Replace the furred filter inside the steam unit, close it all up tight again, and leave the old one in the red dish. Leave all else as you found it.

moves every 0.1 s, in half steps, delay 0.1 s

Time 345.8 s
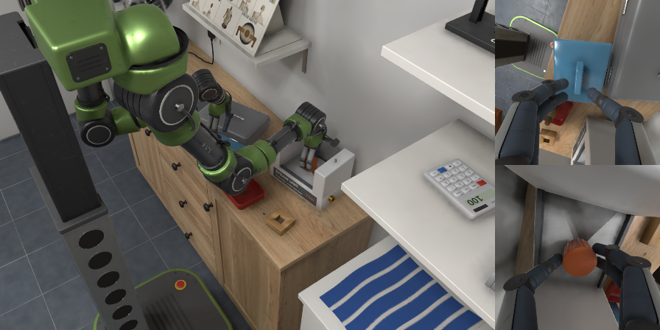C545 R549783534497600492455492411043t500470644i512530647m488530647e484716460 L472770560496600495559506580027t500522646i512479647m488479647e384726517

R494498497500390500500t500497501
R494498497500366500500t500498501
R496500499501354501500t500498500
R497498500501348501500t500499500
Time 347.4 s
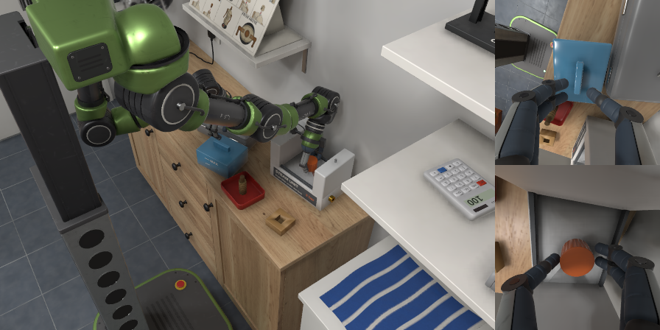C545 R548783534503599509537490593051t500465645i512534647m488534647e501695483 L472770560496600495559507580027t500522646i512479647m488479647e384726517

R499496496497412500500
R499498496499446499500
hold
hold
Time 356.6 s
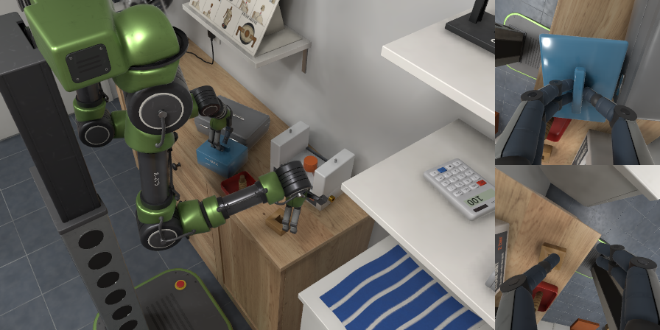C545 R529773464497600494466493406054t500464645i512536646m488535646e443726425 L472785559496600495559507580008t500513645i512488647m488488647e383726517

L509388486501504499500t500469481
L521362468501506499500m500526486
L538350445500510500500
L560360421500510500500
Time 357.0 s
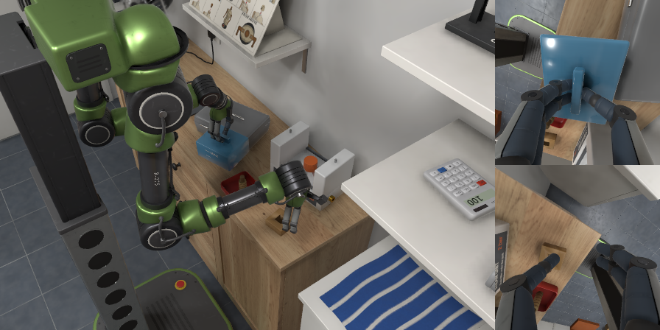C545 R529773464497600494466493406054t500464645i512536646m488535646e443725425 L474768557497600496561505579007t500512644i512488647m488488647e385726518

L578374403499512501500
L595390394499512501500
L611402393499512501500
L624410403500510500500
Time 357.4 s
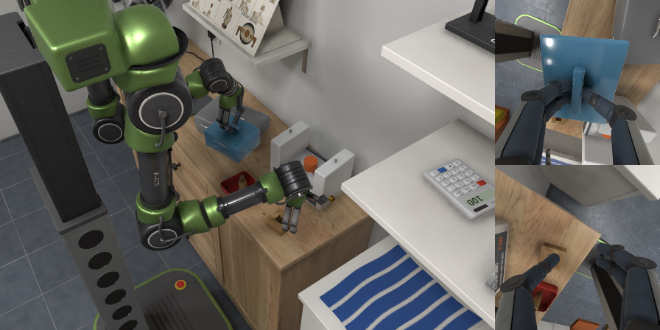C545 R529773465497600494466493406054t500464645i512536646m488535646e443726425 L484750544496600496565506576007t500512644i512488647m488488647e396726521

L638416420500510500500
L650426444499510499500
L661438470499510499500
L668458494499508499500
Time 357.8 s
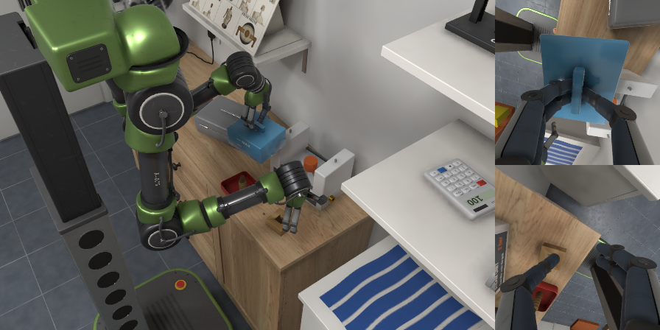C545 R529773464497600494466493406054t500464645i512536646m488535646e443725425 L506737531495600496570506572007t500512644i512488647m488488647e421723521

L672484515499506499500
L663510525499504499500
L643532528499504499500
L607544523
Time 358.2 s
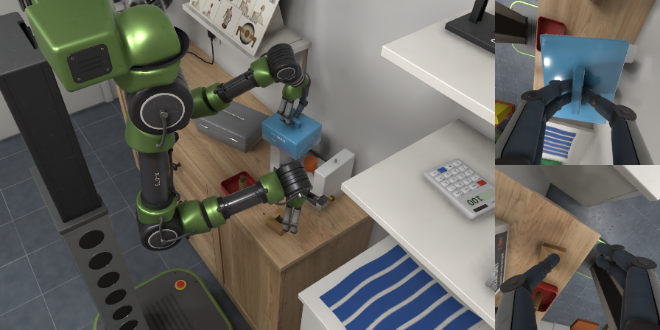C545 R529773464497600494466493406054t500464645i512536646m488535646e443725425 L537733531494600496572507569007t500512644i512488647m488488647e449709521

L566544516
L532536510
L510522504
Lt500470482i500527485m500526485
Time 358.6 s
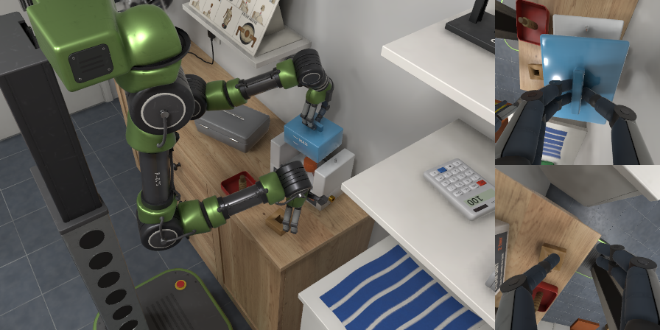C545 R529773464497600494466493406054t500464645i512536646m488535646e443725425 L548740533494600496573507568007t500512644i512488647m488488647e454705522

hold
hold
hold
hold
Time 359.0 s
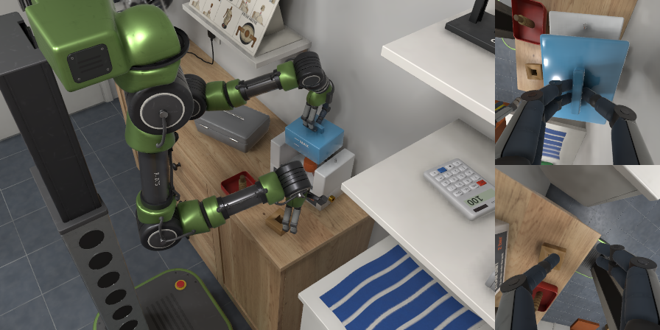C545 R529773464497600494466493406054t500464645i512536646m488535646e443725425 L549741534495600496573507568007t500512644i512488647m488488646e454705522

hold
L496496501
L494496503
Lt500471483
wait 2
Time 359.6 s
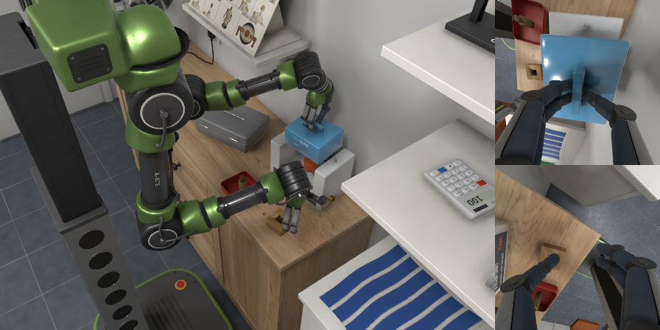C545 R529773464497600494466493406054t500464645i512536646m488535646e443725425 L548741534495600496573507568007t500512644i512488646m488488646e454705522

hold
L492496500497502494500
L487496499496502490500
L487502499
R497498500 L489508500
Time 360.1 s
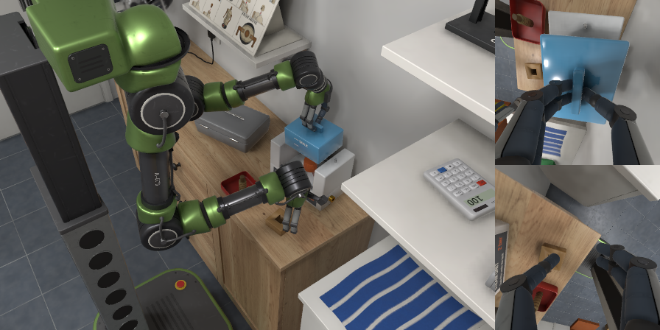C545 R529773464497600494466493406054t500464645i512536646m488535646e443725425 L548741534498600494574505567007t500512644i512488646m488488646e452706523

L492508503500500497500
L491508506
L494508503503500500500
L499510499504500504500
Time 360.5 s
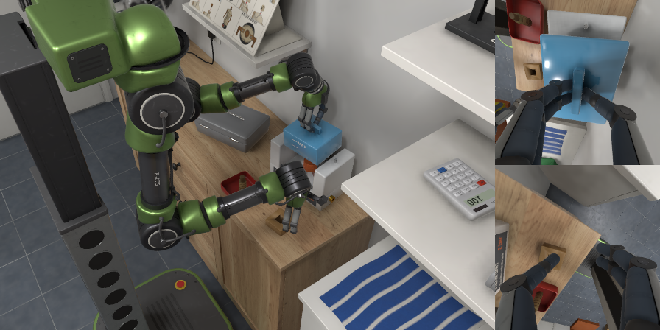C545 R529773464497600494466493406054t500464645i512536646m488535646e443725425 L547743534500600494574504567007t500512644i512488646m488488646e450708523

L503514494506500506500
L504516493506500506500
L501512493
hold
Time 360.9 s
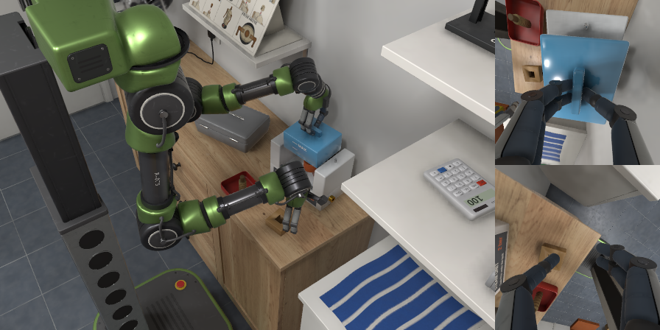C545 R529773464497600494466493406054t500464645i512536646m488535646e443725425 L547746533497600497574505567007t500512644i512488646m488488646e451707522

hold
hold
L499520501
L499542501
L500564503
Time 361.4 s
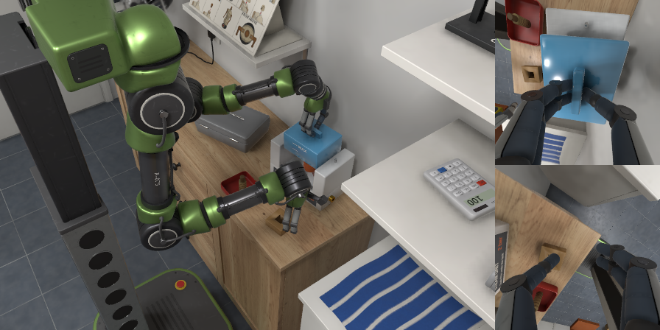C545 R529773464497600494466493406054t500464645i512536646m488535646e443725425 L547747533496600497574504567007t500512644i512488646m488488646e451707522

L500568503
L499570501
L499568501
L497556500
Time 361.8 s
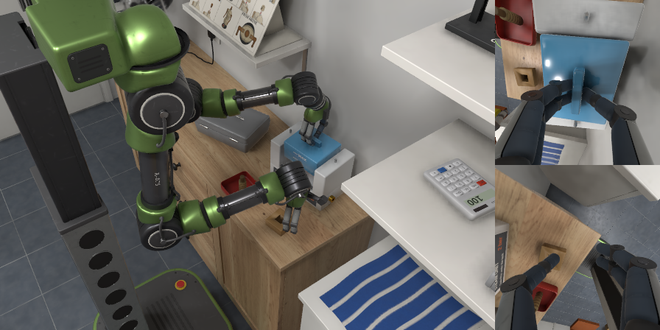C545 R529773464497600494466493406054t500464645i512536646m488535646e443725425 L548759533496600497574505567007t500512644i512488646m488488646e450708522

L497540500
L494520497501500499500t500471484i500528484m500527485
L492510497501500501500
L494506497500500503500
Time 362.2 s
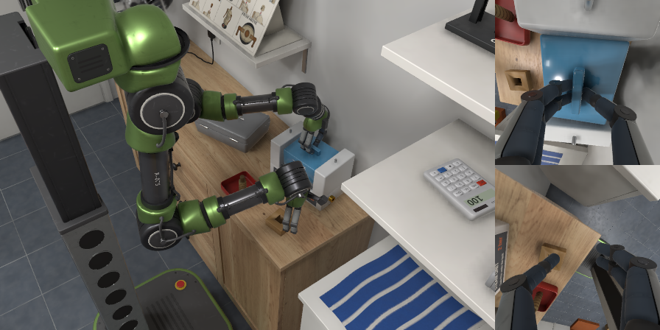C545 R529773464497600494466493406054t500464645i512536646m488535646e443725425 L548766533496600498574504567007t500512644i512488646m488488646e450708522

L500506503494500506500
L504508507493500507500
L506510509493500507500
L504506507
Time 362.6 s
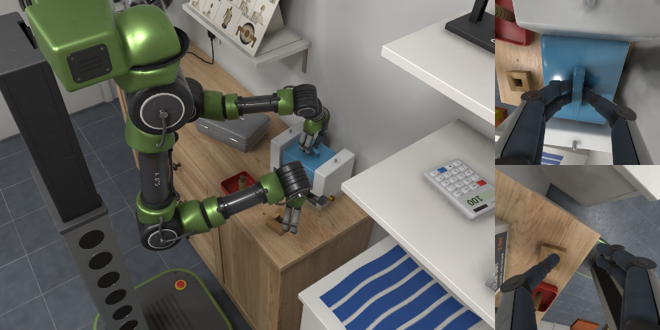C545 R529773464497600494466493406054t500464645i512536646m488535646e443725425 L548767534493600495574508567007t500512644i512488646m488488646e453706523

hold
hold
hold
hold
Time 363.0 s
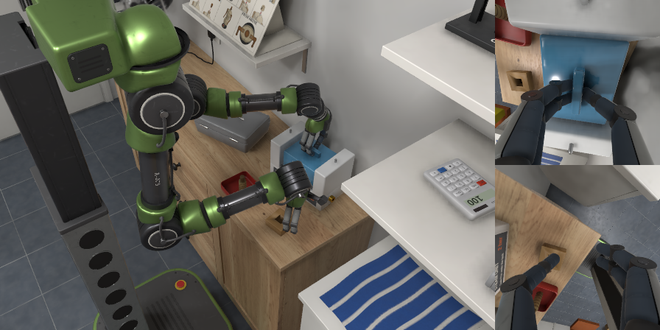C545 R529773464497600494466493406054t500464645i512536646m488535646e443725425 L549768534492599494574510567007t500512644i512488646m488488646e454705523

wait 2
Lt500478489i500521489m500521489
Lt500492497i500508497m500507497
L497496500t500501500i500499500m500499500
L497494500t500502500i500498500m500498500
L497480500t500503500i500497500m500497500
L497462500t500503500i500497500m500497500
L497432500t500507500i500493500m500493500
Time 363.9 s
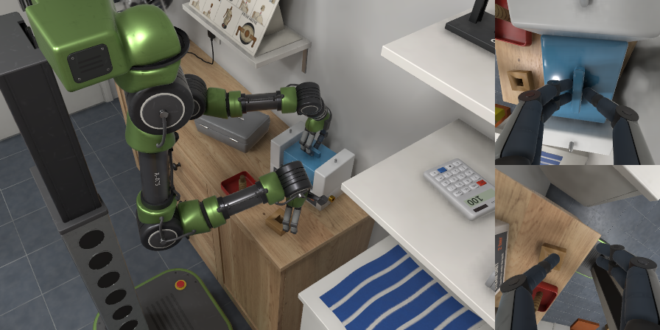C545 R529773464497600494466493406054t500464645i512536646m488535646e443725425 L549767534492599494574510567014t500516645i512485647m488485647e454705523

L496410499
L497394500
L497392500
L497406500
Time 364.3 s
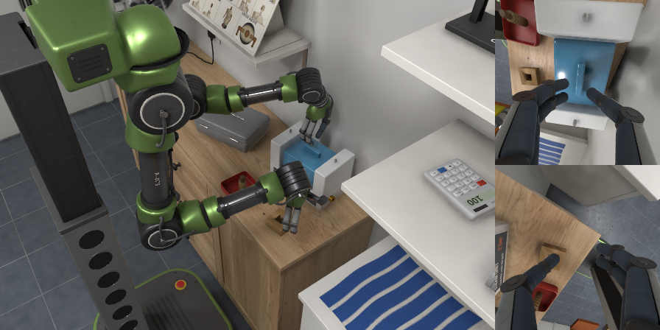C545 R529773464497600494466493406054t500464645i512536646m488535646e443725425 L549751534492600494574510567027t500522645i512478647m488479647e454705523

L497428500t500500501
L497456500
hold
hold
